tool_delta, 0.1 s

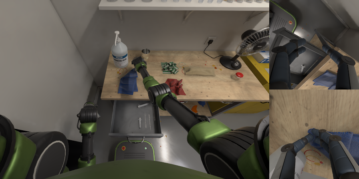R 16 754 708, -3 97 24, 10 24 -97, 0, tips 0 -10 144, 12 3 147, -12 4 147. L -278 715 248, -7 99 12, -50 -14 86, 40, tips 0 29 146, 12 -28 147, -12 -29 146. Base. Head 0 58. Camera 1697, 0 85 53, 100 0 0

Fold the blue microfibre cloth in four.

R500500500500500500500t500519489i500485490m500486491 L500500500500500500499t500500500i500500500m500500500
